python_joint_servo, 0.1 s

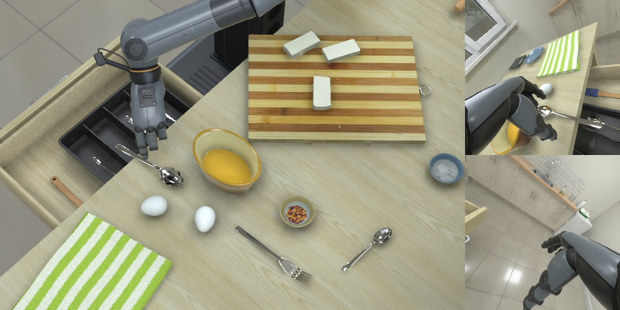R joints 61 99 -45 113 -100 71 -132, 530 -289 327, 0 0 -100, 98 -21 0, 96, tips 17 -13 122, 29 106 123, 6 107 125, -18 107 121. L joints 103 79 -107 98 -110 74 -87, 591 332 225, 0 4 -100, -64 -77 -3, 48, tips 16 -6 126, 27 -88 127, 6 -53 105, -13 -40 66. Torso joints 627. Camera 1085 1025 1576, -37 -34 -86, -67 74 0
right.servo_j([1.056, 1.722, -0.789, 1.973, -1.737, 1.237, -2.298])
right.gripper.move(0.096)
right.move_thumb(0.017, -0.013, 0.122)
right.move_index(0.029, 0.106, 0.123)
right.move_middle(0.006, 0.107, 0.125)
right.move_ring(-0.018, 0.107, 0.121)
left.servo_j([1.792, 1.381, -1.868, 1.703, -1.926, 1.288, -1.520])
left.gripper.move(0.048)
left.move_thumb(0.016, -0.006, 0.126)
left.move_index(0.027, -0.088, 0.127)
left.move_middle(0.006, -0.053, 0.105)
left.move_ring(-0.013, -0.040, 0.066)
torso.move(0.627)

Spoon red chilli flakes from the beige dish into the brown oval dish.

left.gripper.move(0.096)
left.move_thumb(0.017, 0.013, 0.122)
left.move_index(0.029, -0.106, 0.123)
left.move_middle(0.006, -0.099, 0.124)
